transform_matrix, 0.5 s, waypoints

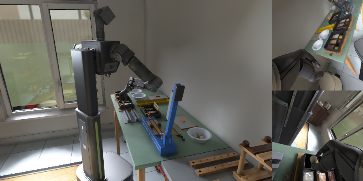R 222 -49 85, 0 0 -100, -50 87 0, 9, tips 12 24 104, 13 54 105, 5 37 60, -8 34 53, -18 33 48. L 424 442 188, -1 0 -100, -50 86 0, 5, tips 12 -26 104, 13 -52 106, 5 -36 63, -9 -34 55, -18 -33 50. Base. Camera -680 -1140 652, 66 68 -32, 71 -70 -2
right matrix: -0.868 -0.496 0.004 0.222 -0.496 0.868 0.004 -0.049 -0.006 0.002 -1.000 0.085; gripper: 0.009; thumb: 0.012 0.024 0.104; index: 0.013 0.054 0.105; middle: 0.005 0.037 0.060; ring: -0.008 0.034 0.053; little: -0.018 0.033 0.048
left matrix: -0.864 -0.503 -0.006 0.424 -0.503 0.864 0.000 0.442 0.005 0.003 -1.000 0.188; gripper: 0.005; thumb: 0.012 -0.026 0.104; index: 0.013 -0.052 0.106; middle: 0.005 -0.036 0.063; ring: -0.009 -0.034 0.055; little: -0.018 -0.033 0.050
base: 0.000 0.000 0.000

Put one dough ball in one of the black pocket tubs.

right matrix: -0.867 -0.498 0.006 0.221 -0.498 0.867 0.004 -0.049 -0.007 0.000 -1.000 0.082; gripper: 0.006; thumb: 0.012 0.025 0.104; index: 0.013 0.052 0.105; middle: 0.005 0.036 0.060; ring: -0.008 0.034 0.052; little: -0.017 0.033 0.048
left matrix: -0.864 -0.503 -0.005 0.424 -0.503 0.864 0.000 0.442 0.004 0.002 -1.000 0.188; thumb: 0.013 -0.026 0.104
